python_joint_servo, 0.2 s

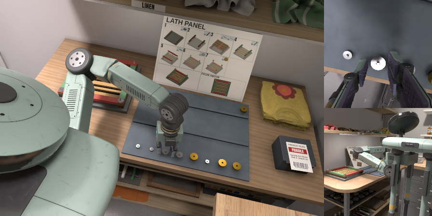R joints -23 109 70 130 63 93 -130, 450 -247 836, 0 0 -100, 33 -94 0, 34. Torso joints 504. Base. Camera -45 -306 1682, 62 12 -77, 28 -96 8
arm.servo_j([-0.395, 1.897, 1.219, 2.263, 1.096, 1.618, -2.274])
arm.gripper.move(0.034)
torso.move(0.504)
base.move(0.000, 0.000, 0.000)

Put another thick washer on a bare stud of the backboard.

arm.servo_j([-0.396, 1.895, 1.223, 2.268, 1.102, 1.614, -2.275])
